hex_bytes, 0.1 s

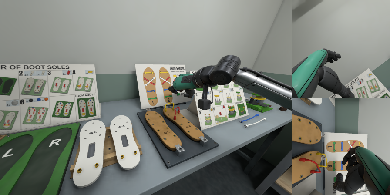R 174 167 436, 30 70 64, -86 -8 50, 15, tips 17 26 106, 17 68 108, 6 43 74, -10 40 66, -21 39 59. L -278 -127 203, -11 65 75, 9 76 -65, 96, tips 15 12 123, 21 -106 124, 4 -106 125, -13 -107 122, -28 -104 102. Base. Head -8 6. Camera 327, 2 40 92, 100 -4 0

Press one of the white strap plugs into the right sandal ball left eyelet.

79D7FE7DC8278AA86DD7E800800800800800800800800800800800800800800800800800800800800800000800800800800800800800800800800800800800800800800800800800800
